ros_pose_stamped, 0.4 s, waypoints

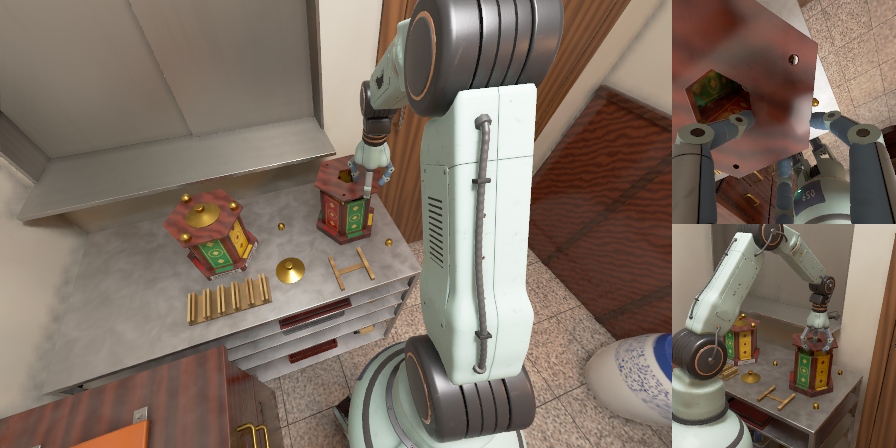R 447 -228 226, -1 0 -100, -96 -26 1, 65, tips 0 -44 147, 34 19 146, -33 20 146. Base. Head -34 51. Camera 33 167 756, 52 -35 -78, -56 -83 0
pose: {position: {x: 0.4475, y: -0.2282, z: 0.2261}, orientation: {x: 0.795, y: -0.607, z: -0.004, w: 0.003}}
gripper: {position: 0.0654}
thumb: {thumb_x: 0.0000, thumb_y: -0.0440, thumb_z: 0.1465}
index: {index_x: 0.0342, index_y: 0.0193, index_z: 0.1457}
middle: {middle_x: -0.0332, middle_y: 0.0199, middle_z: 0.1457}
base: {forward: 0.0000, left: 0.0000, turn_left: 0.000}
head: {pan: -0.596, tilt: 0.898}

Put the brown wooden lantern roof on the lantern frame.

pose: {position: {x: 0.4495, y: -0.2284, z: 0.2196}, orientation: {x: 0.795, y: -0.607, z: 0.001, w: 0.001}}
gripper: {position: 0.0508}
thumb: {thumb_x: 0.0000, thumb_y: -0.0140, thumb_z: 0.1371}
index: {index_x: 0.0065, index_y: -0.0024, index_z: 0.1323}
middle: {middle_x: -0.0072, middle_y: -0.0021, middle_z: 0.1337}
base: {forward: -0.0001, left: 0.0000, turn_left: 0.000}
head: {pan: -0.594, tilt: 0.898}
